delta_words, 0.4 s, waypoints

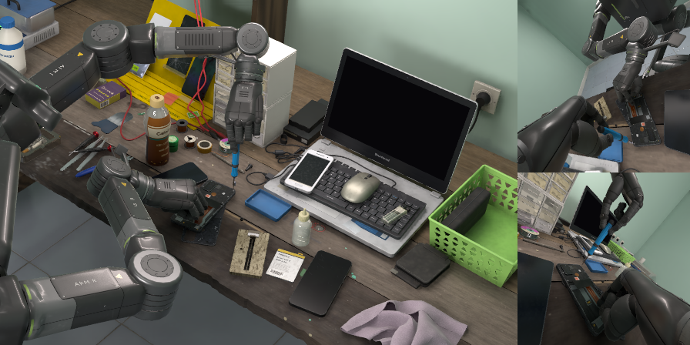R -51 1246 1375, 40 91 13, 90 -42 12, 0, tips 21 44 80, 17 48 125, 6 44 75, -10 40 66, -22 39 60. L 31 1120 1463, 5 100 -6, 16 5 99, 3, tips 16 -33 124, 16 -58 126, 7 -45 62, -10 -43 56, -22 -42 51. Camera 1264, 4 63 77, 100 -7 0

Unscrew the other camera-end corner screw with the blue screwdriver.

R right 0t500500500i499500500m500500500r500500500l500500500 L down 2 away 2 tipaway 0 close 3t502487496i502514495m500501501r500500500l500500500
